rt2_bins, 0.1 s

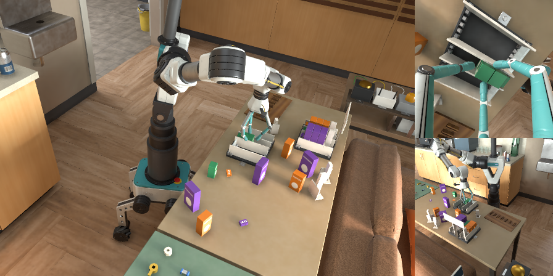R 417 -191 870, -2 0 -100, -94 33 2, 42, tips 0 -26 198, 24 13 199, -24 13 199. Base. Camera 236 -1366 1781, 0 78 -63, 99 7 8

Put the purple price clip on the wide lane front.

0 128 128 128 128 128 128 189 128 128 128 128 128 128 127 129 128 128 128 128
